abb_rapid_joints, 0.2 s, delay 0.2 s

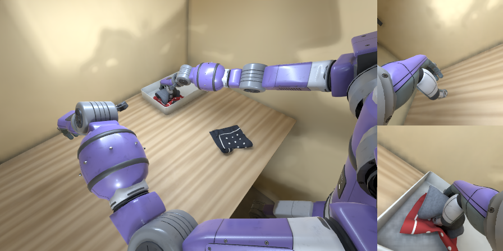R joints 85 17 -47 32 23 -39 36, 752 -271 29, 16 -4 -99, 95 -26 17, 33, tips 15 19 124, 21 65 125, 4 67 125, -12 61 122. L joints 83 26 -43 73 24 -63 34, 727 194 175, 26 1 -97, -96 -5 -26, 35, tips 15 -22 124, 21 -72 125, 4 -72 125, -12 -72 121. Torso joints 440. Base. Camera 270 338 596, 33 -60 -72, -87 -50 2
T_ROB_R: MoveAbsJ [84.6,17.4,-47.5,32.5,22.8,-39.4,36.1], vmax, fine, tool0;
T_ROB_R: g_MoveTo 32.6;
T_ROB_R: Set_thumb [14.8,18.6,124.1];
T_ROB_R: Set_index [20.9,65.4,124.8];
T_ROB_R: Set_middle [4.2,66.8,124.6];
T_ROB_R: Set_ring [-12.2,61.1,122.0];
T_ROB_L: MoveAbsJ [82.7,26.2,-42.6,72.8,24.0,-62.7,34.0], vmax, fine, tool0;
T_ROB_L: g_MoveTo 34.9;
T_ROB_L: Set_thumb [15.1,-21.8,124.0];
T_ROB_L: Set_index [21.4,-71.6,125.2];
T_ROB_L: Set_middle [4.0,-71.9,125.1];
T_ROB_L: Set_ring [-12.1,-72.4,121.4];
Set_torso [439.7];
Set_base [0.0,0.0,0.0];

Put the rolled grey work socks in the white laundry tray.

T_ROB_R: MoveAbsJ [84.2,18.0,-47.4,34.3,22.6,-40.4,36.6], vmax, fine, tool0;
T_ROB_R: g_MoveTo 68.9;
T_ROB_R: Set_thumb [15.3,0.1,125.8];
T_ROB_R: Set_index [20.9,90.1,127.1];
T_ROB_R: Set_middle [4.2,90.5,127.4];
T_ROB_R: Set_ring [-12.9,87.7,124.2];
T_ROB_L: g_MoveTo 35.1;
T_ROB_L: Set_thumb [15.2,-21.6,124.0];
T_ROB_L: Set_middle [4.0,-72.3,125.1];
T_ROB_L: Set_ring [-12.1,-72.4,121.3];
